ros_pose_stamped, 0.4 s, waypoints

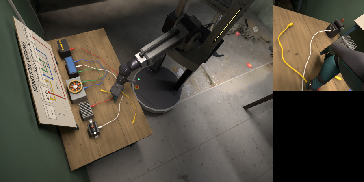R 605 -92 856, -7 2 -100, 97 21 -7, 65, tips 15 -10 122, 16 103 119, 6 36 87, -8 32 78, -18 32 71. Base. Camera 977 204 2019, -38 -18 -91, -66 74 14
pose: {position: {x: 0.6048, y: -0.0924, z: 0.8556}, orientation: {x: -0.627, y: -0.778, z: 0.016, w: 0.035}}
gripper: {position: 0.0646}
thumb: {thumb_x: 0.0149, thumb_y: -0.0099, thumb_z: 0.1221}
index: {index_x: 0.0159, index_y: 0.1029, index_z: 0.1188}
middle: {middle_x: 0.0063, middle_y: 0.0365, middle_z: 0.0867}
ring: {ring_x: -0.0084, ring_y: 0.0317, ring_z: 0.0781}
little: {little_x: -0.0185, little_y: 0.0324, little_z: 0.0705}
base: {forward: 0.0000, left: 0.0000, turn_left: 0.000}

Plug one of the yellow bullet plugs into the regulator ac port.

pose: {position: {x: 0.5992, y: -0.0935, z: 0.8823}, orientation: {x: -0.627, y: -0.778, z: 0.016, w: 0.036}}
gripper: {position: 0.0650}
thumb: {thumb_x: 0.0150, thumb_y: -0.0103, thumb_z: 0.1221}
index: {index_x: 0.0159, index_y: 0.1035, index_z: 0.1188}
middle: {middle_x: 0.0065, middle_y: 0.0361, middle_z: 0.0861}
ring: {ring_x: -0.0084, ring_y: 0.0316, ring_z: 0.0777}
little: {little_x: -0.0183, little_y: 0.0325, little_z: 0.0711}
base: {forward: 0.0000, left: -0.0001, turn_left: 0.000}
